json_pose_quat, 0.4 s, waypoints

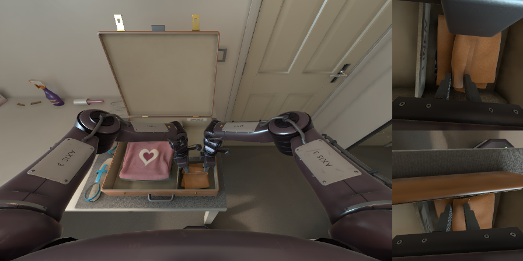R 470 -51 68, -19 13 -97, -98 -6 19, 23. L 466 50 68, -18 -15 -97, -98 -6 19, 25. Base. Head 0 52. Camera 133 0 826, 62 0 -79, 0 -100 0
{"right": {"position": [0.470, -0.051, 0.068], "rotation": [0.020, 0.719, -0.685, -0.116], "gripper": 0.023}, "left": {"position": [0.466, 0.050, 0.068], "rotation": [0.118, 0.726, -0.677, -0.014], "gripper": 0.025}, "base": [0.000, 0.000, 0.000], "head": [0.001, 0.902]}

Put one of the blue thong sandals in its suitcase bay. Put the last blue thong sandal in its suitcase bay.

{"right": {"position": [0.501, -0.050, 0.107], "rotation": [0.015, 0.720, -0.685, -0.110], "gripper": 0.026}, "left": {"position": [0.496, 0.050, 0.108], "rotation": [0.113, 0.727, -0.678, -0.008]}, "head": [0.003, 0.902]}
